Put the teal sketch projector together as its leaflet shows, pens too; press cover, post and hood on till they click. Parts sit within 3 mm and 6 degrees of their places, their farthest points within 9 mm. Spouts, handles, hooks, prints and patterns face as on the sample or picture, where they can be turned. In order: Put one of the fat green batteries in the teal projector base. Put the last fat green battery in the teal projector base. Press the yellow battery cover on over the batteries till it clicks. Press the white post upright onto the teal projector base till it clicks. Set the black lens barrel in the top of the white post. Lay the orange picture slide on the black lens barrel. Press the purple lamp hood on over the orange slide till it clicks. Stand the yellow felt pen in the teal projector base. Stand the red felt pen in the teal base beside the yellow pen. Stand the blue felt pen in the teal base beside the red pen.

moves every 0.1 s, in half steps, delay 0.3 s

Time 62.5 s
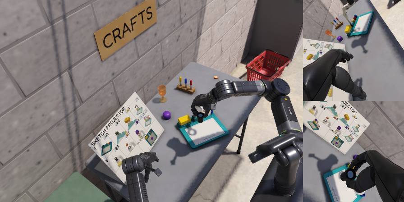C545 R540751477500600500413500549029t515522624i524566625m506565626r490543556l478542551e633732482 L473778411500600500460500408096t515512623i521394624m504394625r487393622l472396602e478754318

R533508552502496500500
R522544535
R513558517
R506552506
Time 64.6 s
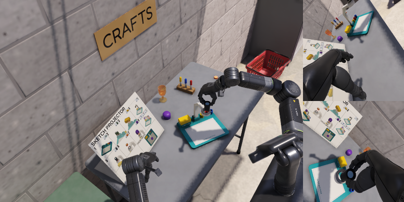C545 R550756493500600500411500546029t516522624i524566625m506565626r490543556l478542551e644738482 L473778411500600500460500408096t515512623i521394624m504394625r487393622l472396602e478754318

R498512496
R502514498
R502514498
R500516498t500515497m499490496
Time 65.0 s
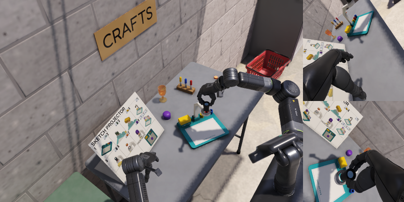C545 R548757493500600501411500545029t516522624i524566625m506565626r490543556l478542551e643738482 L473778411500600500460500408096t515512623i521394624m504394625r487393622l472396602e478754318

R500518498
R500522498
R502524498
R502526498
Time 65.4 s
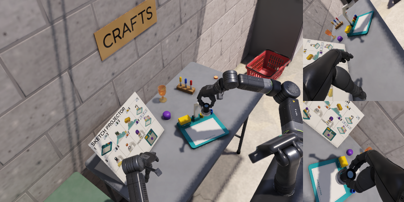C545 R548761493500600501411500545028t515522624i524566625m506565625r490543556l478542551e644740482 L473778411500600500460500408096t515512623i521394624m504394625r487393622l472396602e478754318

R502524498
hold
R500502498
hold
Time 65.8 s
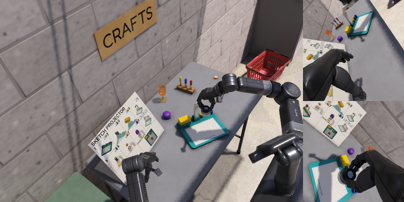C545 R548766493500600501411500545028t515522624i524566625m506565625r490543556l478542551e646742482 L473778411500600500460500408096t515512623i521394624m504394625r487393622l472396602e478754318

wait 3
R500500498
hold
hold
Rt500508499i500498500m500496499
Rt500501500i500501500m500500501
Rt500499500m500501500
Rt500499500i500502500m500502500
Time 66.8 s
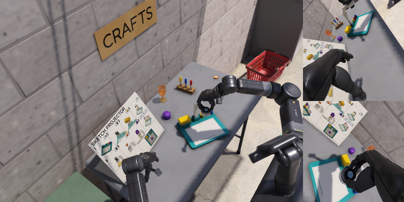C545 R548767493500600501411500545028t515522624i524565625m505564625r490543556l478542551e646742482 L473778410500600500460500408096t515512623i521394624m504394625r487393622l472396602e478754319

Rt500499500i500503500m500503500
Rt500498500i500503500m500504501
Rt500495499i500508500m500512501r500498504l501498502
Rt500496499m501514501r500499503l500499502
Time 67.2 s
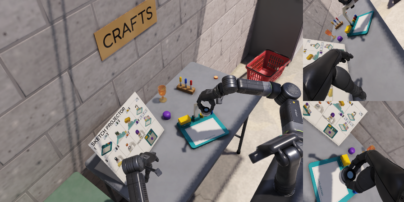C545 R548767493500600501411500545032t515519625i524567625m505565624r490543556l478542551e645742482 L473778411500600500460500408096t515512623i521394624m504394625r487393622l472396602e478754319

Rt500499500m501512501r500498507l501498506
Rt500503500m501502500l500500504
R502496498m500498500r500500504l500499502
Rr500500502l500500502
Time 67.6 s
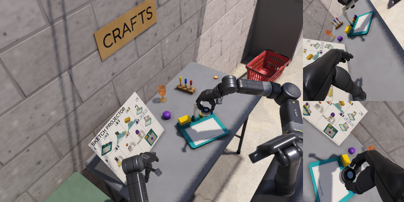C545 R548768493500600501411500545046t515514624i524575625m506577625r490542559l478541553e645742482 L473778411500600500460500408096t515512623i521394624m504394625r487393622l472396602e478754319

Rr500500502
hold
Rr500500502l500500501
R500494498t500497500i500503500m500503500r500499501
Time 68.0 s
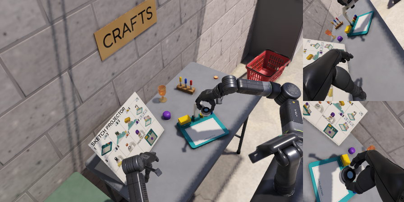C545 R548768493500600501411500545043t515518624i524575625m506576625r490541565l478540558e646742482 L473778411500600500460500408096t515512623i521394624m504394625r487393622l472396602e478754318

R502476498t500494500i500507500m500506500l500500501
R504456500
R513442511
R526446526500498500500l501499501
R545474551500496500500
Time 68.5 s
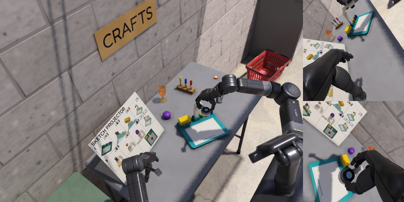C545 R548764493500600501411500545053t515513624i524581625m506581625r490540566l478540559e645741482 L473778411500600500460500408096t515512623i521394624m504394625r487393622l472396602e478754318

R563508572500494500500
R573538586500492500500
R576550588500492500500e555522487
R571554582500494500500
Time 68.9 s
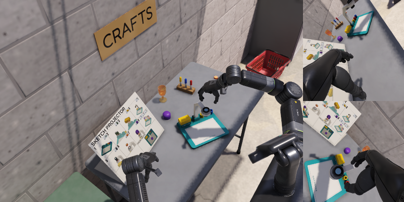C545 R556759502500600501410500543055t515512624i524582625m506582625r490540566l479539560e649741481 L473778410500600500460500408096t515512623i521394624m504394625r487393622l472396602e478754318

R560548570500494500500
R545538553
R532524536500496500500
R517510517
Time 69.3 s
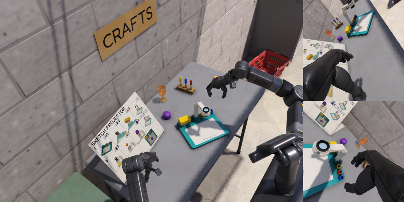C545 R570769519500600500408500539055t515512624i524582625m506582625r490540566l479539560e659746479 L473778411500600500460500408096t515512623i521394624m504394625r487393622l472396602e478754318

hold
R500498496502500500500
hold
hold
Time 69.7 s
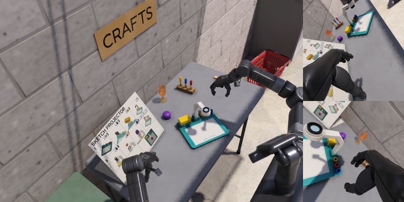C545 R574773524500600500407500537055t515512624i524582625m506582625r490540566l479539560e661747478 L473778411500600500460500408096t515512623i521394624m504394625r487393622l472396602e478754318

B500498501
B501492503
B501484506
B502475509
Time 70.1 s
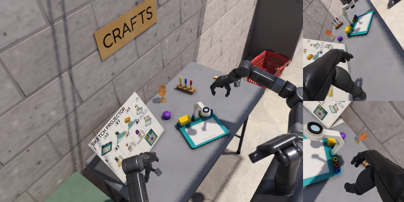C545 R574773524500600500407500537055t515512624i524582625m506582625r490540566l479539560e661747478 L473778411500600500460500408096t515512623i521394624m504394625r487393622l472396602e478754319

B502466512
B503458515
B503452517
B504447519
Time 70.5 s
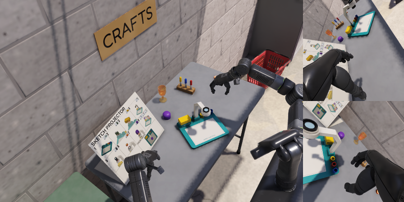C545 R575772531500600501406500535055t515512624i524582625m506582625r490540566l479539560e663747488 L477778415500600500463500407096t515512623i521394624m504394625r487393622l472396602e484754324

R502498500 B505443520
B505440522
B505438523
B505437523
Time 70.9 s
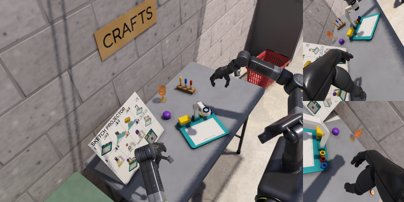C545 R578772548500600501404500529055t515512624i524582625m506582625r490540566l479539560e668747510 L486778427500600500468500405096t515512623i521394624m504394625r487393622l472396602e498754336

B505436523
B505438522
B505440521
B505443520
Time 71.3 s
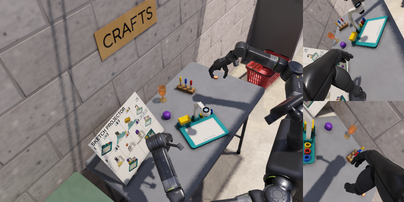C545 R579773569500600500403500523055t515512624i524582625m506582625r490540566l479539560e671747536 L496778441500600500474500403096t515512623i521394624m504394625r487393622l472396602e515754351

B504448519
B503455517
B503462514
B502469511
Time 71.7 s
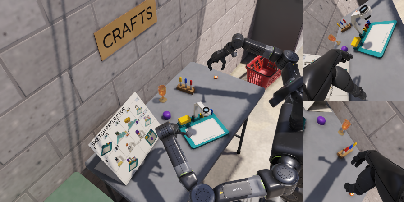C545 R579773588500600500401500517055t515512624i524582625m506582625r490540566l479539560e673747561 L504778456500600500480500402096t515512623i521394624m504394625r487393622l472396602e528754366

B502477508
B501486505
hold
hold
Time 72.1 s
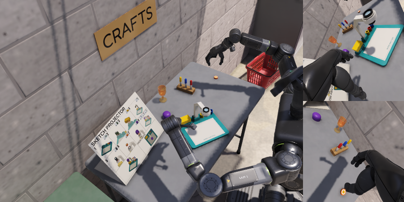C545 R578773598500600500401500513055t515512624i524582625m506582625r490540566l479539560e673747574 L508778463500600500484500401096t515512623i521394624m504394625r487393622l472396602e535754375

hold
R506516508 B500499500
R513540523
R520568539500498500500
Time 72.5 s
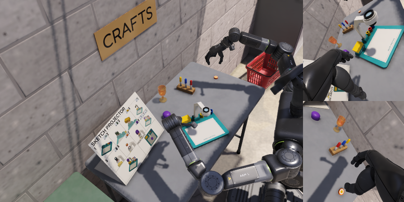C545 R578772598500600501401500513055t515512624i524582625m506582625r490540566l479539560e673747576 L508778463500600500484500401096t515512623i521394624m504394625r487393622l472396602e536754376

R523582543500496500500
R525594545500496500500
R525600547
R525598545500498500500
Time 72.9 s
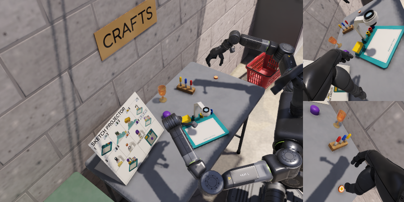C545 R582784606500600500401500512056t515512624i524582625m506582625r490540566l479539560e676750576 L509778465500600500484500401096t515512623i521394624m504394625r487393622l472396602e536754376

R520590535
R511570521
R507548510
R502522502
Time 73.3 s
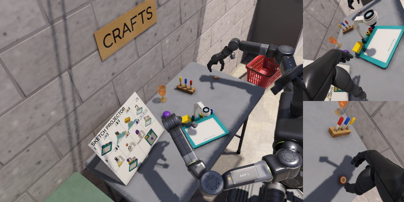C545 R586804614500600500400500510056t515512624i524582625m506582625r490540566l479539560e677753576 L509778464500600500484500401096t515512623i521394624m504394625r487393622l472396602e536754376

R502506498
hold
hold
hold
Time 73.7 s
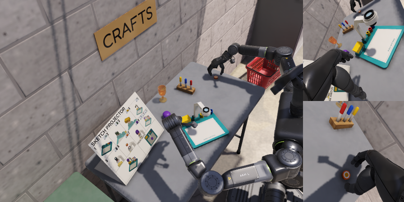C545 R587811616500600500400500510056t515512624i524582625m506582625r490540566l479539560e677754576 L509778464500600500484500401096t515512623i521394624m504394625r487393622l472396602e536754376

R500496498500498500500
R500498498t500503500i500497500m500497500
R500510496t500506500i500495500m500495500
R500522496i500495500m500495500
R500528496t500504500i500495500m500495500
R500526498t500504500i500495500m500495500
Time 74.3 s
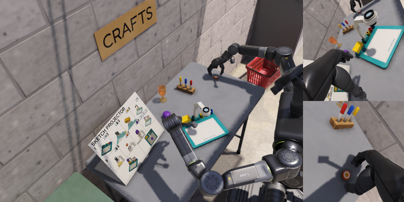C545 R587811616500600500400500509053t515513624i524581625m506581626r490540566l479539560e676755576 L509778464500600500484500401096t515512623i521394624m504394625r487393622l472396602e536754376

R502516496i500495500m500495500
R500504496502498502500t500503500i500495500m500495500
Rt499503500i500495500m500495500
R502496498t499504500i500495500m500495500
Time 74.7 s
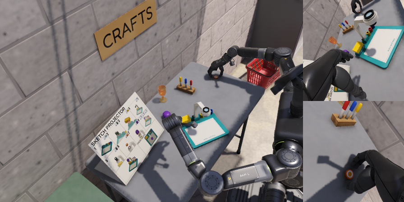C545 R586817616500600500400500509040t516519624i524574625m506574625r490540566l479539560e676756576 L509778464500600500484500401096t515512623i521394624m504394625r487393622l472396602e536754376

Ri500495500m500495500
Rt500504500i500495500m500495500
Rt500504500i500495500m500495500
Rt500504500i500495500m500494500
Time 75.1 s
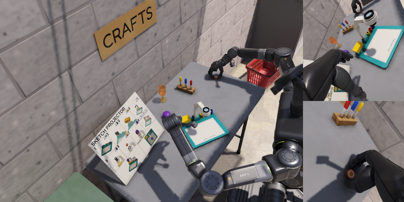C545 R586817616499600501400499508030t515523624i524568625m506568626r490540566l479539560e676756576 L509778464500600500484500401096t515512623i521394624m504394625r487393622l472396602e536754376

Rt500499500i500499500m500494500
Rt500502500i500499500m500499500
Rt501507498i499497499m500499498r500501499l500500499
Rt501512498i499496499m500498498r500500497l500500497
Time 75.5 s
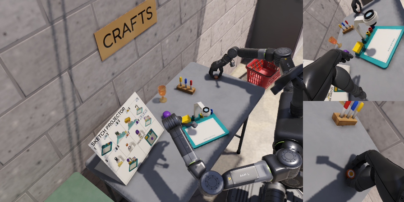C545 R586817616499600500400499508023t515525625i524563626m506562626r490540566l479539560e676756576 L509778464500600500484500401096t515512623i521394624m504394625r487393622l472396602e536754376

Rt501508499l501500497
Rt501508499m500496499r500500497
Ri499495498r500500497l501501497
R498496496r500500497
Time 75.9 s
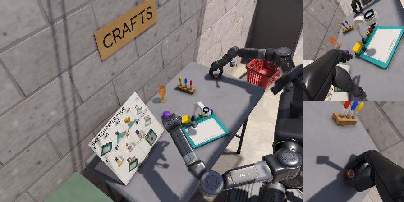C545 R587817616500600500400499508022t515526624i524563626m506562625r490540564l479539558e676756576 L509778464500600500484500401096t515512623i521394624m504394625r487393622l472396602e536754376

Rt500509498r500500497l500500498
Rr500500497l500500498
Rl500500498
R502496496m500496498r500501498l500501498
